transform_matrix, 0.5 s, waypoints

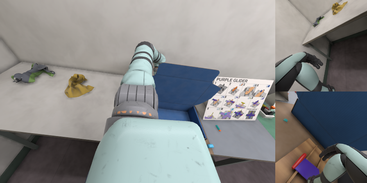R -109 -660 865, 0 2 -100, 0 100 2, 56, tips 13 5 105, 18 73 105, 3 73 105. L 430 168 932, 0 1 -100, -70 71 1, 58, tips 12 -4 104, 18 -75 106, 3 -75 106. Base. Head -86 46. Camera 52 -82 1387, -3 -69 -72, -99 -7 11
right matrix: -1.000 0.003 -0.001 -0.109 0.003 1.000 0.021 -0.660 0.001 0.021 -1.000 0.865; gripper: 0.056; thumb: 0.013 0.005 0.105; index: 0.018 0.073 0.105; middle: 0.003 0.073 0.105
left matrix: -0.712 -0.702 -0.002 0.430 -0.702 0.712 0.007 0.168 -0.003 0.006 -1.000 0.932; gripper: 0.058; thumb: 0.012 -0.004 0.104; index: 0.018 -0.075 0.106; middle: 0.003 -0.075 0.106
base: 0.000 0.000 0.000
head: -1.499 0.804

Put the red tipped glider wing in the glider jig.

right matrix: -1.000 0.003 -0.002 -0.110 0.003 1.000 0.012 -0.661 0.002 0.012 -1.000 0.824; middle: 0.003 0.074 0.105
left matrix: -0.712 -0.702 -0.002 0.430 -0.702 0.712 0.006 0.168 -0.003 0.006 -1.000 0.932; thumb: 0.013 -0.003 0.104; middle: 0.004 -0.075 0.106
head: -1.498 0.804
